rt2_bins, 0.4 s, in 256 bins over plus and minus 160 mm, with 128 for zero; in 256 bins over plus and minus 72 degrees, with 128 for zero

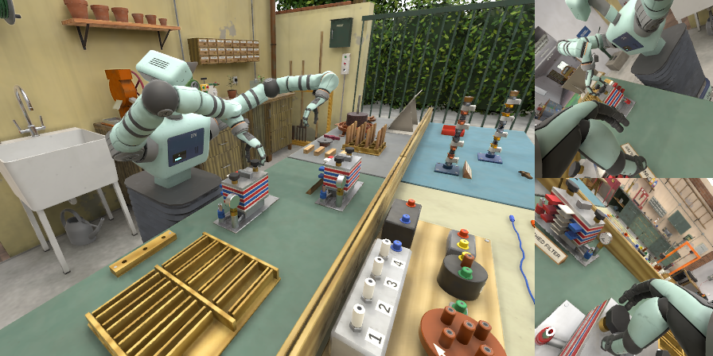R 453 54 184, 0 0 -100, 99 -11 0, 50, tips 12 8 104, 20 71 105, 5 70 105. L 499 435 252, 0 0 -100, 26 97 0, 48, tips 13 -9 104, 20 -70 105, 5 -70 105. Base. Camera 989 -634 537, -52 74 -44, 83 56 -3

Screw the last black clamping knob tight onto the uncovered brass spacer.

0 156 138 130 128 128 128 96 128 128 128 128 128 128 128 128 128 128 128 128 128 128 128 103 128 128 128 128 128 128 128 128 128 128 128 128
